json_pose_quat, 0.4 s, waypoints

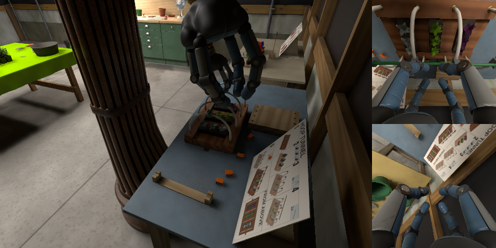R 604 -445 1312, 38 -16 -91, 90 -14 41, 42, tips 0 -31 179, 31 0 179, 0 31 179, -30 0 179. L 450 117 1039, 40 0 -92, -66 70 -29, 41, tips 0 30 179, 30 0 179, 0 -30 178, -30 0 179. Base. Camera 679 -824 1510, -35 73 -58, 91 40 -4
{"right": {"position": [0.604, -0.445, 1.312], "rotation": [0.188, 0.750, 0.627, 0.099], "gripper": 0.042, "thumb": [0.000, -0.031, 0.179], "index": [0.031, 0.000, 0.179], "middle": [0.000, 0.031, 0.179], "ring": [-0.030, 0.000, 0.179]}, "left": {"position": [0.450, 0.117, 1.039], "rotation": [0.190, -0.382, 0.901, -0.079], "gripper": 0.041, "thumb": [0.000, 0.030, 0.179], "index": [0.030, 0.000, 0.179], "middle": [0.000, -0.030, 0.178], "ring": [-0.030, 0.000, 0.179]}, "base": [0.000, 0.000, 0.000]}

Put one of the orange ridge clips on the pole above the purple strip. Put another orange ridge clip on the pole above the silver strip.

{"right": {"position": [0.595, -0.406, 1.212], "rotation": [0.197, 0.619, 0.757, 0.076], "middle": [0.000, 0.030, 0.179]}, "left": {"position": [0.558, 0.086, 1.034], "rotation": [0.144, -0.449, 0.872, -0.131], "thumb": [0.000, 0.031, 0.179], "index": [0.031, 0.000, 0.179], "middle": [0.000, -0.031, 0.179], "ring": [-0.031, 0.000, 0.179]}}
